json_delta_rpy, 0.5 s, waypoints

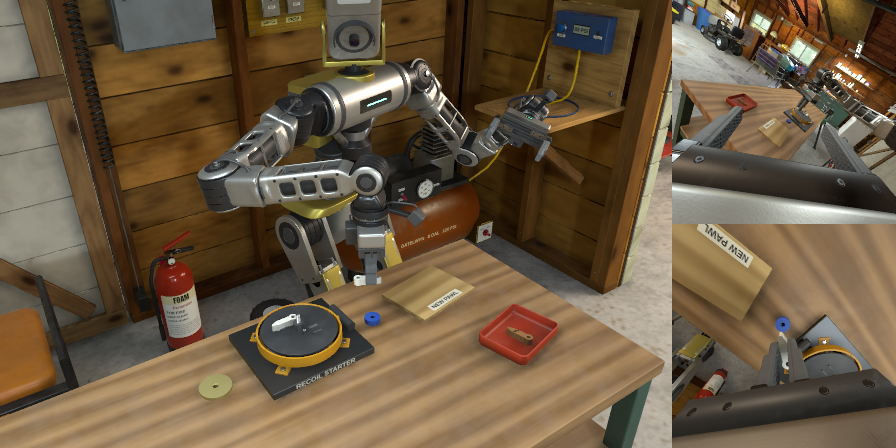R 410 -374 115, 0 0 -100, 69 -73 0, 11. L 431 108 236, 28 -96 -7, -90 -29 32, 110. Base. Camera 1015 -1079 745, -61 62 -49, 73 69 -4

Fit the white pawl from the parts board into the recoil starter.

{"right": {"position": {"x": -24.9, "y": -107.6, "z": 3.5}, "rotation": {"roll": -0.1, "pitch": 0.1, "yaw": 28.1}, "grip": 0.06}, "left": {"position": {"x": -0.1, "y": -0.1, "z": -0.1}}}
